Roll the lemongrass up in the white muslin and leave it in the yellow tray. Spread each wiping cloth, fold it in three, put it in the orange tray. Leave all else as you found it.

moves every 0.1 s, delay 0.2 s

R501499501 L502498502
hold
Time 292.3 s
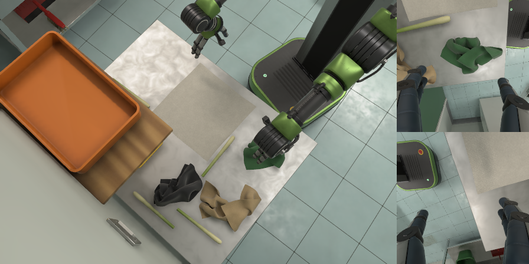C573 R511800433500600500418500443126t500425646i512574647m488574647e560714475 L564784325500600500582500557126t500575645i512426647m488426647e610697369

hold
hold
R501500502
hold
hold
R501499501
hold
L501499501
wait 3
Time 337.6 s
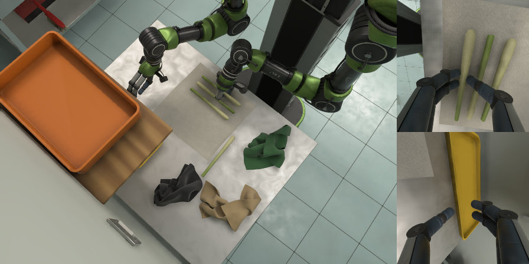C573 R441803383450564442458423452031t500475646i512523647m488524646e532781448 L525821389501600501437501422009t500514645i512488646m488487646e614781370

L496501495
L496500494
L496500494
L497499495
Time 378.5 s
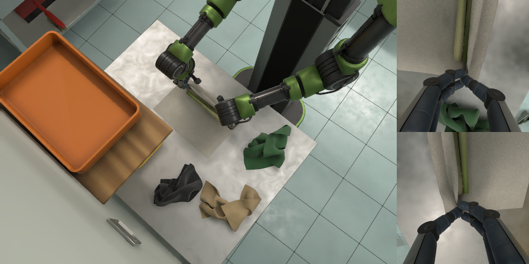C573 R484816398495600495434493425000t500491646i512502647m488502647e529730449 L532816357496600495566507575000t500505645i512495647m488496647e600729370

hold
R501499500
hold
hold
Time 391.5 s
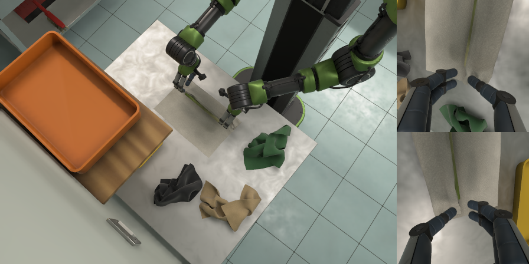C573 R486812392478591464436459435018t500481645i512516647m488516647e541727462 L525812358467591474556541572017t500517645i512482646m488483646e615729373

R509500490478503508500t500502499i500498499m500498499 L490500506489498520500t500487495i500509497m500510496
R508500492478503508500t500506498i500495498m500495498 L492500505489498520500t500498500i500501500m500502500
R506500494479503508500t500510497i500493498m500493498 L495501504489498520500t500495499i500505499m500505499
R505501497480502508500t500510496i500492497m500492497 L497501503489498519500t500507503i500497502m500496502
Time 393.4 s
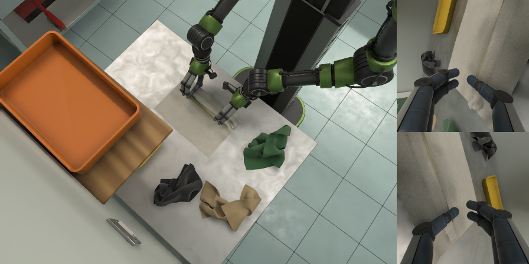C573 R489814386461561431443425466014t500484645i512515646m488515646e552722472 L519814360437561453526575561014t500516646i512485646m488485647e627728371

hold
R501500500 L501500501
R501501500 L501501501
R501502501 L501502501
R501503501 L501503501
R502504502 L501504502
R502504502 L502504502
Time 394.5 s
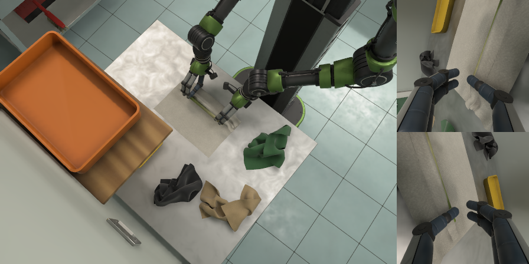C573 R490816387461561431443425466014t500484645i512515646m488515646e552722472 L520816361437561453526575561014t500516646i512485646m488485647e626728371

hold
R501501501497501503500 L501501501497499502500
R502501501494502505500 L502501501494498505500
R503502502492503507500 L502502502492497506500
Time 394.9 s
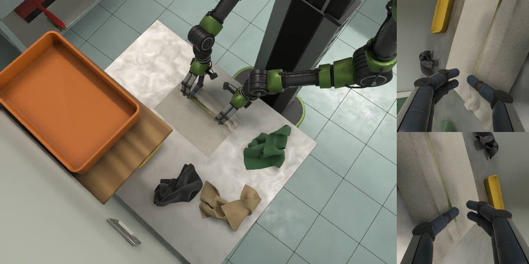C573 R490816387461560430444425467014t500484645i512515646m488515646e552722472 L520816361436560452526575560014t500516646i512485646m488485647e626728371

R502501502492503507500 L502501502492497507500
R501501502494502505500 L501501502494498505500
hold
Rt500497501
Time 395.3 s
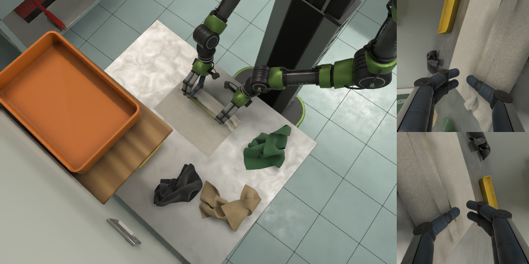C573 R490816387454551427449418475012t500486645i512515646m488515646e553721475 L520816361434551445518582554012t500515645i512485646m488485647e626728369

Rt500496501 Lt500503500
hold
Rt500495501 Lt500504501
hold
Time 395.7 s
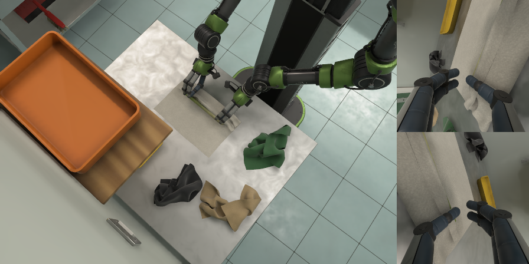C573 R490816387454550427449418476012t500486645i512515646m488515646e553721475 L520816361434550444517583553012t500514644i512485646m488485647e626728369

Rt500494501 Lt500505502
L500501499
R499502499t500494502 L498501497
R497503496 L496501495
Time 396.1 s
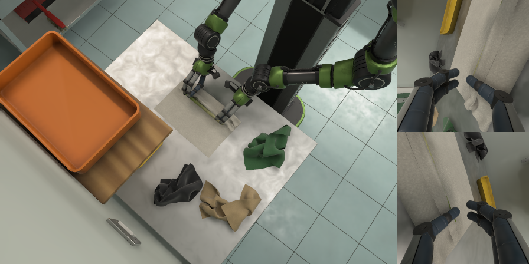C573 R490816387454550427449418476013t500485645i512515646m488515646e553721475 L520816361434550444517583553012t500515645i512485646m488485647e626728369

R495503494t500494502 L494501493t500505501
R493503491 L493501491
R492503490 L492501490
R491503489 L491502489
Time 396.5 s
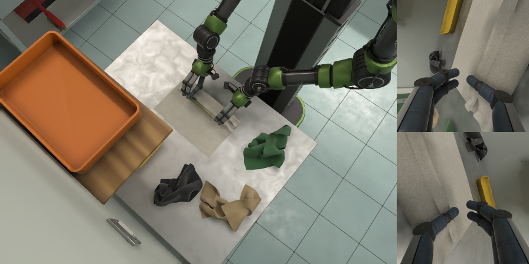C573 R489815386454550427449418476014t500484646i512515646m488515646e552722473 L519816360434550444517583553013t500516645i512485646m488485647e625728370

R491503490 L491502489
R491503490 L491502489t500505502
R491503490 L491502489
R492503490 L492502489
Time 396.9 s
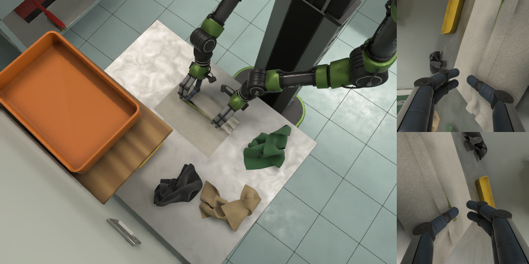C573 R486815382454551427449418475015t500483646i512515646m488515646e549723471 L516816356434550445518582554014t500516645i512485646m488485647e623729371

R493503492 L494502491
R495503494t500496500 L495502493
R497503497t500497500
hold
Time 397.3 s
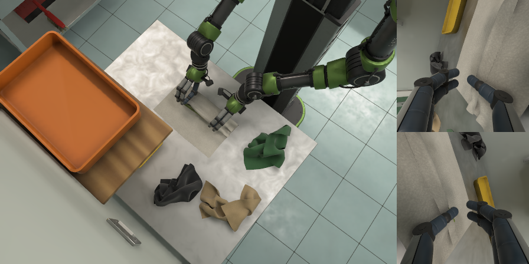C573 R484815379454551427448418476015t500483646i512515646m488515646e547724469 L513816354434550445518582554014t500516646i512485646m488485647e621729372

hold
Lt500504500
hold
hold
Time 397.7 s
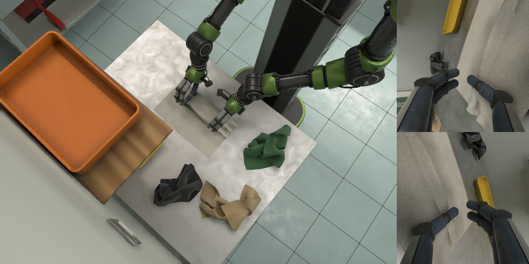C573 R483815379454551427448418476015t500483646i512515646m488515646e547724469 L513816353434550445517582554014t500516646i512485646m488485647e621729372

hold
hold
Rt500497500
hold
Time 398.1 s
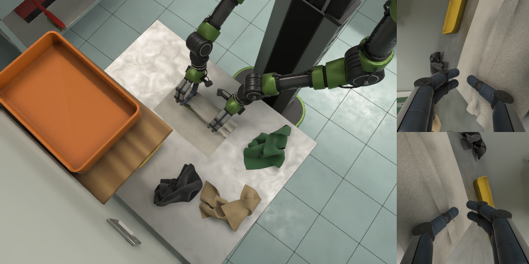C573 R483815379454551427448418476015t500483646i512515646m488515646e547724468 L513816353434550445518582554014t500516645i512485646m488485647e621729372

hold
Rt500497501
Lt500504501
hold
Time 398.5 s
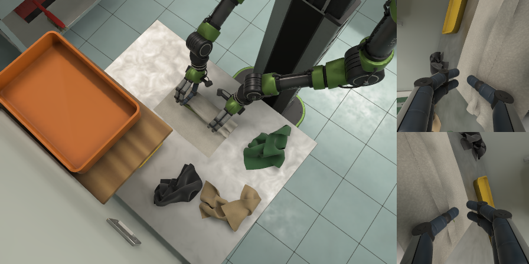C573 R483815379454551427448418476014t500484645i512515646m488515646e547724468 L513816353434550445518582554014t500516645i512485646m488485647e621729372

Rt500497501
Lt500504502
hold
R500500500 L500499499
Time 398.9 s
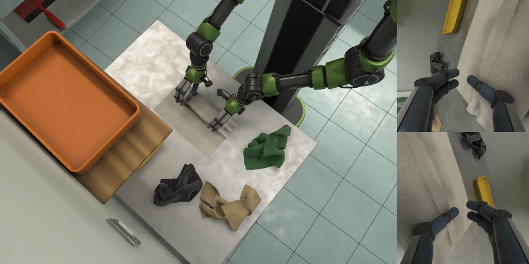C573 R483815379454551427448418476014t500484646i512515646m488515646e547724468 L513816353434550445518582554014t500516645i512485646m488485647e621729372

R500496500 L500496499
R500493500 L500493499
R500491500 L500491500t500502500
R500492500t500502499 L500492500t500498499
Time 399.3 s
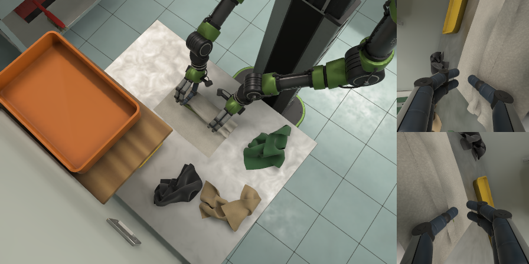C573 R483815379454550427449418476016t500482646i512515646m488515646e548724469 L513815353434550444518583554017t500519647i512485646m488485647e622729372

Lt500497499
Lt500497499
Rt500501500
hold
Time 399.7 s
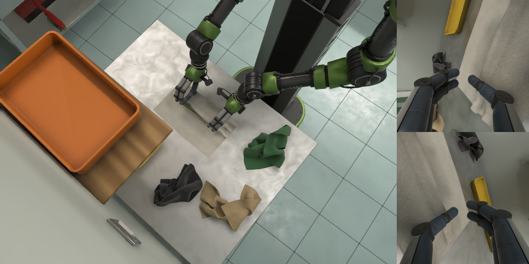C573 R483813379454550427449417476015t500483645i512515646m488515646e548724470 L513813353434550444517583553015t500517646i512485646m488485647e622729372

hold
R498498500501502497500t500492500i500509500m500509500 L501498498503499500500t500507500i500492500m500492500
R495496500503504493500t500491500i500510500m500510500 L501495496507497499500t500509500i500490500m500490500
R491493500505506488500 L501492492513494498500
R488491500506508484500 L500491490517491496500
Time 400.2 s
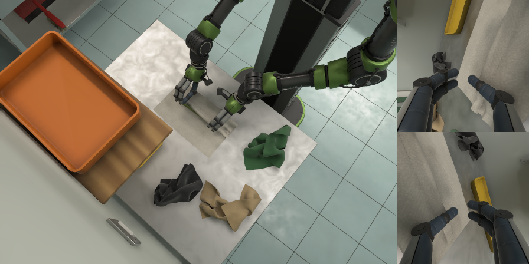C573 R483812379454552428446419476026t500478645i512521646m488520646e548724469 L513812352435552445517581556025t500522646i512480646m488480647e623729372

R486490500506510482500 L500490488519490496500
R485490499507510481500 L499491487519490496500
R485491498507510481500 L499492487520490496500
R486493499507510481500 L498493488520490496500
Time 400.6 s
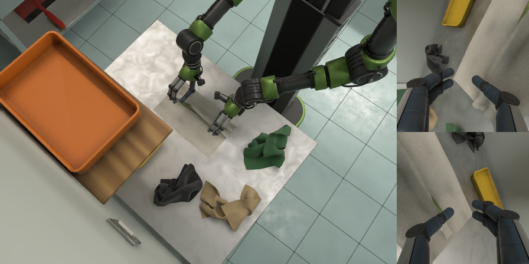C573 R478809379459566437429434478033t500475645i512525646m488524646e546726464 L513809348443566451513566574033t500526646i512475646m488475647e622729374

R488494498507510481500 L497494489520490497500
R488496497507511482500 L497496489519489496500
R489497496507514484500 L497497490516486496500
R490499496507516487500 L496498490513484495500
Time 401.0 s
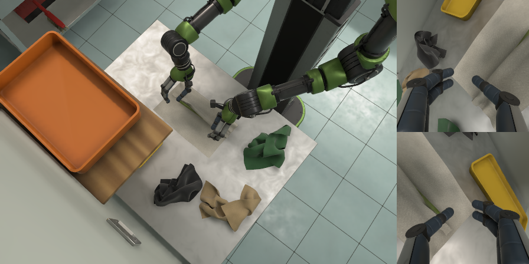C573 R474808379468579447413453483033t500475645i512525646m488525646e540728456 L513808345452579462506546588033t500526646i512475646m488475647e617729375

R491499496507518489500 L496499491512482495500
R492500496507519490500 L496500491511481495500
R492501496506519490500 L496501492511481495500
R492501496506519490500 L496501491511481495500
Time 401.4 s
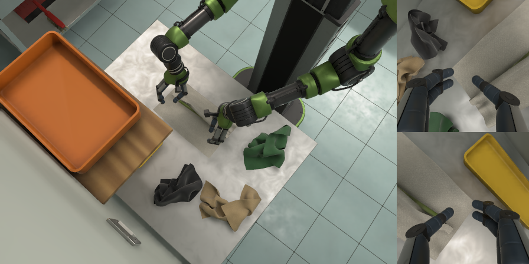C573 R470808377471587461405468499033t500475645i512525646m488525646e534729451 L511808341464587466489532594033t500526646i512475646m488475647e611730373

R492502495506519490500 L495501491511481495500
R491502495507519490500 L496503491511481495500
R491503495507519489500 L495503491511481495500
R491504494507519489500 L496504490511481495500
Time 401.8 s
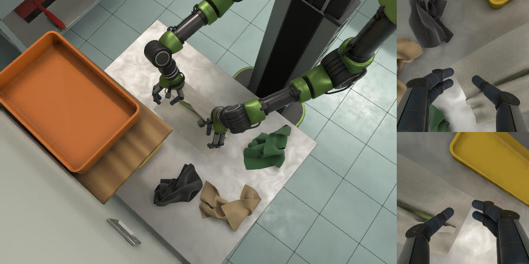C573 R467809376474593474404479519033t500475645i512525646m488525646e529730447 L510809338477593472469521593033t500526646i512475646m488475647e604730370

R492505495507519490500 L495505491511481495500
R493506495507519490500 L495505491511481495500
R493506495506519490500 L495506491511481495500
R493507494506519490500 L495507491511481495500
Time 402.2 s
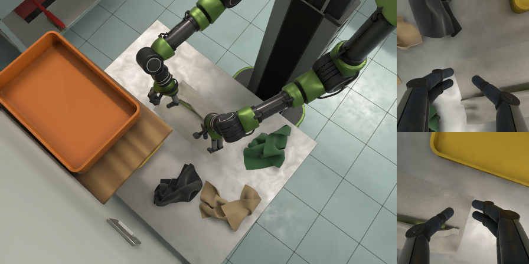C573 R464811375482598487409488539033t500475645i512525646m488525646e522730441 L508811335489598481450511586033t500526646i512475646m488475647e598729367

R493508494506519490500 L494509491511481495500
R494509494507518490500 L495510492510482495500
R495508495505515492500 L496508494509485496500
R497506496504511494500 L497506495506489497500
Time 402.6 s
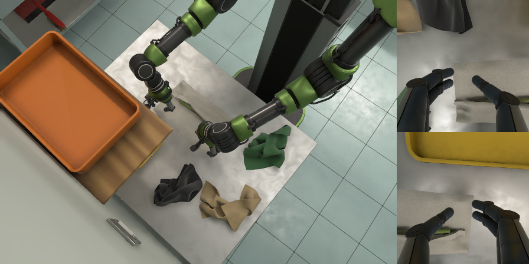C573 R462814373493600498419495558033t500475645i512525646m488525646e515728436 L506814332499600492432505573033t500526646i512475646m488475647e590727362

R499503498 L498503497503493499500
hold
hold
L502499501500500500500
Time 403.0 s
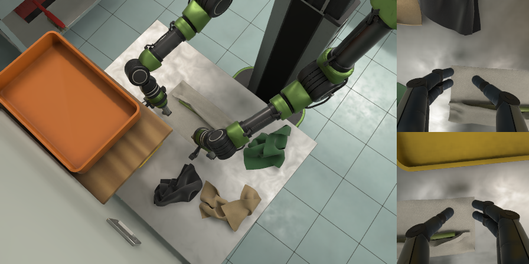C573 R461816372498600502425498566033t500475645i512525646m488525646e511728433 L505816331502600498425503566033t500526646i512475646m488475647e587726360

hold
hold
R500503500 L500504500
R500508500 L500508500
R499514500 L501513500
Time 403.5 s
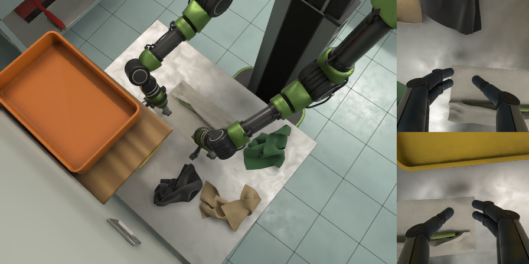C573 R461816372498600502425498566033t500475645i512525646m488525646e511728433 L505816331502600498425503566033t500526646i512475646m488475647e587726360

R499517500 L501516499
R500515500 L501515499
R501511501 L501511500
R501506501 L501506500
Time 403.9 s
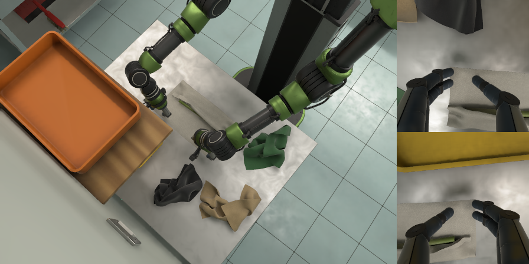C573 R460820371498600502425498566033t500475645i512525646m488525646e508727431 L505820331502600498425503566033t500526646i512475646m488475647e584725358

R501503501 L501503501
hold
hold
L502503500t500501500
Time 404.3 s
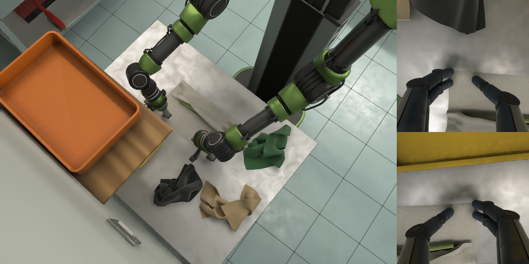C573 R460822371498600501425498566033t500475645i512525646m488525646e508727430 L505822331501600498425502566032t500525645i512475646m488475647e584725358

hold
Rt500499500 Lt500502500
Rt500499501 Lt500502501
R501502501t500504500i500496500m500496500 L501502501t500497501i500505500m500505500
R502502500 L500502502
R503502499t500504500i500496500m500496500 L499502503t500496500m500505500
R504502498t500504500i500496500m500496500 L499502503t500495500i500505500m500505500
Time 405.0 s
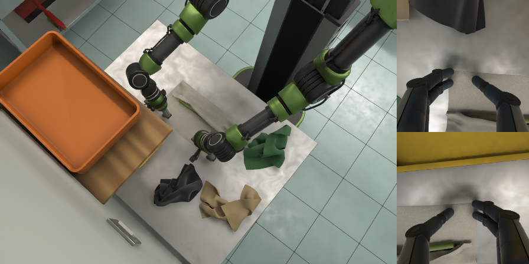C573 R460822371498600501425498566030t500476645i512523646m488523646e507727430 L505822331501600498425502566029t500524645i512477646m488477647e583725357

R504502498i500496500m500496500 L499502503i500505500m500505500
R504501498t500503500i500496500m500496500 L499502503t500496500m500505500
R504501499t500503501i500496500m500496500 L499502503t500496500i500505500m500505500
R504501498t500503501i500496500m500496500 L499502503t500496501i500505500m500505500
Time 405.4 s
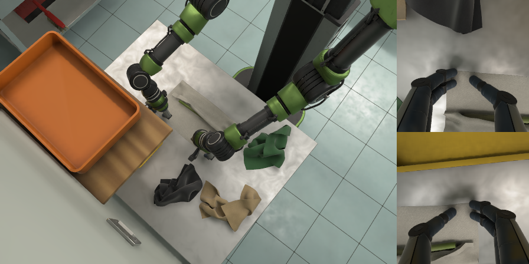C573 R461823370498600501425498566021t500481645i512519646m488518646e508727430 L504822331501600498425502566019t500519645i512483646m488483647e583725357

R505501498t500503501i500496500m500496500 L499502503t500497501i500505500m500505500
R505502498t500504500i500496500m500496500 L499502503t500497501i500505500m500505500
R505502498t500504500i500496500m500496500 L499502503t500496500i500505500m500505500
Ri500496500m500496500 L499502503t500496501i500505500m500505500
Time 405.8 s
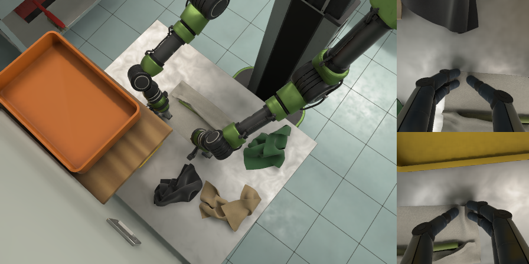C573 R462822369498600501425498566011t500486645i512514646m488514646e508727430 L503822332501600498425502566008t500514645i512488647m488489647e582724358

R504501499t500503501i500496500m500496500 Lt500496501i500505500m500505500
Rt500503501i500496500m500496500 L501502502t500496501i500505500m500505500
Rt500503501i500496500m500496500 Lt500495500i500506500m500506500
Rt500504500i500495500m500495500 Lt500500499i500506500
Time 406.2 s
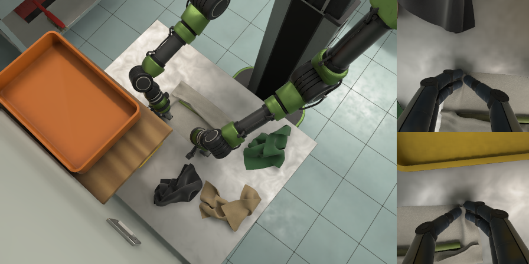C573 R463822369498600501425498566003t500490645i512510647m488509646e509727430 L502822333501600498425502566000t500509646i512493647m488494647e581724358

Rt500505500i500495500m500495500 Lt500494498i500505498m500505498
Rt500505500i500495500m500495500 Lt500484492i500512493m500512493
Rt500499500i500494500m500494500 Lt500475486i500517489m500518489
Rt500502499i500498499m500498499 Lt500474485i500518490m500520489
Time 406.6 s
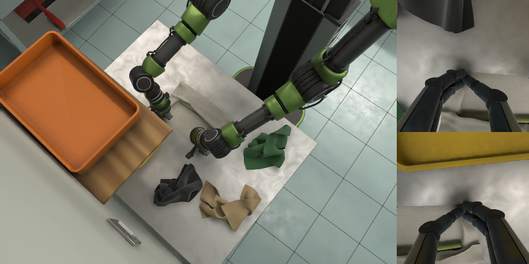C573 R463822368498600501425498566000t500493646i512506647m488506647e509727430 L502822333501600498425502566000t500508646i512498647m488497647e581724358

Rt500512494i500491495m500491495
Rt500522489i500485492m500485492
Rt500527484i500480489m500480489
hold
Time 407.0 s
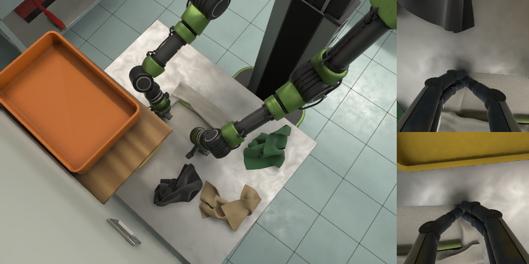C573 R463822368498600501425498566000t500493646i512504647m488504647e509727430 L502822333501600498425502566000t500504644i512498646m488500645e581724358

hold
hold
R501500501t500525485 L502500501
R501499501 L502498501
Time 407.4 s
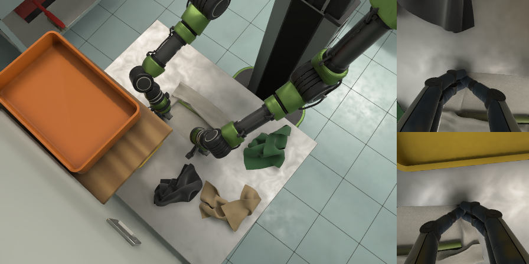C573 R463822368498600501425498566000t500494645i512503646m488504647e509727430 L502822333501600498425502566000t500504644i512498646m488500645e581724358

R501496501 L502496501t500478487
R502493502 L502493501
R502491502 L502491501
R502489502 L502490502
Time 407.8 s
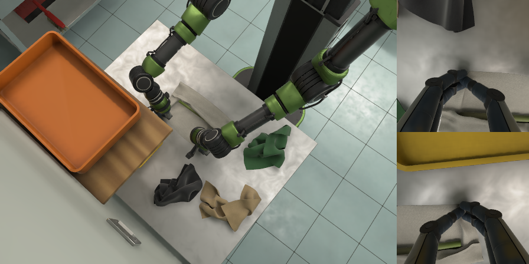C573 R463821369498600502425498566000t500494645i512503646m488504647e510727431 L502821333502600498425502566000t500502643i512500646m488500646e582725358

R503488502 L503488503
R504488503 L503488503
R503490503 L503490502
R502493502 L503493502
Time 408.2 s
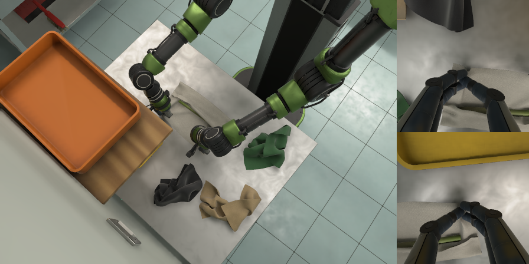C573 R464818369498600502425498566000t500494645i512503646m488504647e512728432 L502818334502600498425502566000t500502643i512500646m488500646e585726360

hold
R501498501 L501498501t500495498i500503498m500502498
hold
Lt500494497i500504497m500504497
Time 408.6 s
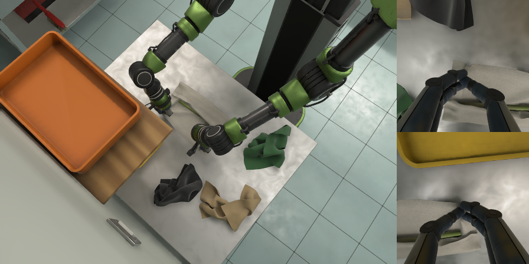C573 R464816370498600502425498566000t500494645i512503646m488504647e513728433 L503816334502600498425503566000t500503644i512499646m488500646e586726360

Lt500491495i500508496m500508496
Lt500492496i500507497m500507497
Lt500496498i500504498m500504498
Lt500501500i500499500m500499500
Lt500502500
Lt500501500
hold
L499500499t500503500i500497500m500496500
L498501497t500513501i500487501m500487501
L498501497t500520502i500481501m500484501
